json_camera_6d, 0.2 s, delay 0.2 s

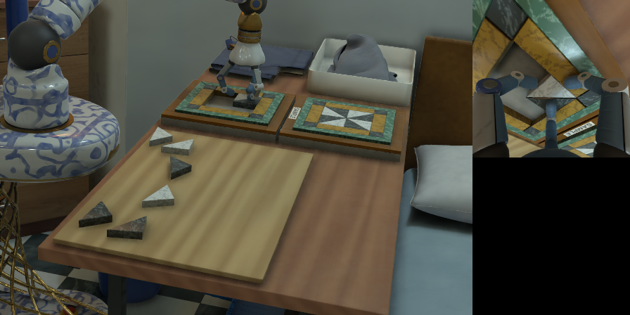R 19 -160 2058, -9 91 40, 100 7 6, 46, tips 0 -32 133, 27 15 133, -27 15 133. Base. Camera 723, 7 -91 -40
{"arm": {"position": [0.019, -0.160, 2.058], "rotation": [-0.028, -0.399, 0.916, 0.996, 0.067, 0.060], "gripper": 0.046, "thumb": [0.000, -0.032, 0.133], "index": [0.027, 0.015, 0.133], "middle": [-0.027, 0.015, 0.133]}, "base": [0.000, 0.000, 0.000]}

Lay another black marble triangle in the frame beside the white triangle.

{"arm": {"position": [0.014, -0.169, 2.033], "rotation": [-0.028, -0.399, 0.916, 0.996, 0.067, 0.060], "gripper": 0.047, "thumb": [0.000, -0.032, 0.133], "index": [0.027, 0.015, 0.133], "middle": [-0.028, 0.015, 0.133]}, "base": [0.000, 0.000, 0.000]}
